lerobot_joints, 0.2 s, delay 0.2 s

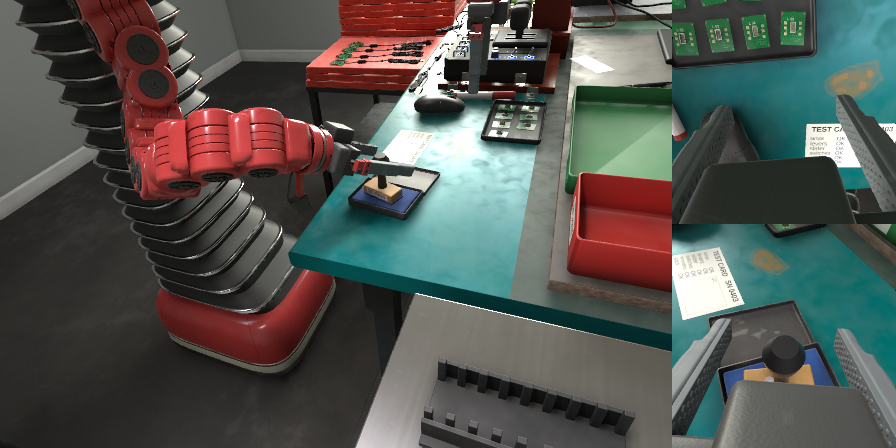R joints 25 10 13 24 87 -33 -54, 613 -178 77, 45 74 -49, 85 -52 0, 80. L joints 17 34 -17 1 7 -34 17, 707 84 113, 0 0 -100, 0 -100 0, 80. Torso joints 565. Camera 832 -756 450, -39 68 -62, 91 40 -13
{"right_j1.pos": 24.7, "right_j2.pos": 9.9, "right_j3.pos": 12.6, "right_j4.pos": 24.2, "right_j5.pos": 87.4, "right_j6.pos": -33.2, "right_j7.pos": -53.9, "right_grip.pos": 100, "left_j1.pos": 16.9, "left_j2.pos": 33.9, "left_j3.pos": -16.8, "left_j4.pos": 0.6, "left_j5.pos": 6.5, "left_j6.pos": -34.0, "left_j7.pos": 17.5, "left_grip.pos": 100, "t1.pos": 564.5}

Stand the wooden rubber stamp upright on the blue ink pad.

{"right_j1.pos": 29.1, "right_j2.pos": 11.8, "right_j3.pos": 11.8, "right_j4.pos": 25.2, "right_j5.pos": 90.8, "right_j6.pos": -35.1, "right_j7.pos": -46.0, "right_grip.pos": 100, "left_j1.pos": 16.9, "left_j2.pos": 33.9, "left_j3.pos": -16.8, "left_j4.pos": 0.6, "left_j5.pos": 6.5, "left_j6.pos": -34.0, "left_j7.pos": 17.5, "left_grip.pos": 100, "t1.pos": 564.6}
